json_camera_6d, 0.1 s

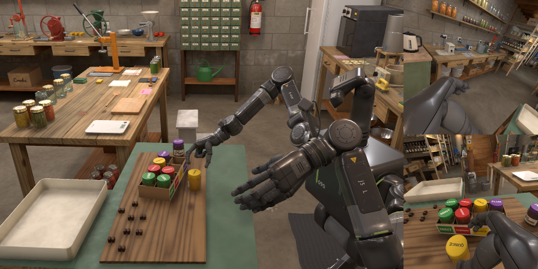R -18 122 1471, -26 94 -22, -92 -17 35, 68, tips 15 5 125, 24 88 125, 7 88 125, -10 40 66, -22 39 59. L 101 105 760, -73 38 57, 46 -34 82, 96, tips 15 12 123, 21 -106 124, 4 -106 125, -13 -107 122, -28 -104 102. Base. Camera 871, 0 -90 -43
{"right": {"position": [-0.018, 0.122, 1.471], "rotation": [-0.294, -0.291, -0.910, -0.919, -0.175, 0.353], "gripper": 0.068, "thumb": [0.015, 0.005, 0.125], "index": [0.024, 0.088, 0.125], "middle": [0.007, 0.088, 0.125], "ring": [-0.010, 0.040, 0.066], "little": [-0.022, 0.039, 0.059]}, "left": {"position": [0.101, 0.105, 0.760], "rotation": [-0.507, -0.859, -0.072, 0.458, -0.340, 0.822], "gripper": 0.096, "thumb": [0.015, 0.012, 0.123], "index": [0.021, -0.106, 0.124], "middle": [0.004, -0.106, 0.125], "ring": [-0.013, -0.107, 0.122], "little": [-0.028, -0.104, 0.102]}, "base": [0.000, 0.000, 0.000]}

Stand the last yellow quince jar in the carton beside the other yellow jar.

{"right": {"position": [-0.019, 0.128, 1.469], "rotation": [-0.296, -0.284, -0.912, -0.919, -0.175, 0.353], "gripper": 0.068, "thumb": [0.015, 0.005, 0.125], "index": [0.024, 0.088, 0.125], "middle": [0.006, 0.088, 0.125], "ring": [-0.010, 0.040, 0.066], "little": [-0.021, 0.039, 0.059]}, "left": {"position": [0.102, 0.105, 0.759], "rotation": [-0.507, -0.859, -0.073, 0.458, -0.340, 0.822], "gripper": 0.096, "thumb": [0.015, 0.012, 0.123], "index": [0.021, -0.106, 0.124], "middle": [0.004, -0.106, 0.125], "ring": [-0.013, -0.107, 0.122], "little": [-0.028, -0.104, 0.102]}, "base": [0.000, 0.000, 0.000]}
